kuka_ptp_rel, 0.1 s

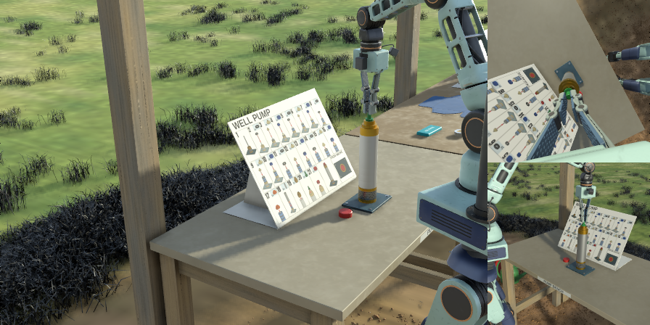R joints 3 25 -6 88 2 67 76, 543 -74 1128, 0 -1 -100, -100 -7 0, 11. Torso joints 423. Base. Camera -872 1195 1656, 81 -46 -35, -51 -86 -4

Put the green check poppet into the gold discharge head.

PTP_REL {A1 -0.02, A2 0.30, A3 0.00, A4 0.55, A5 0.04, A6 -0.84, A7 -0.01}
GRIP(0.0)
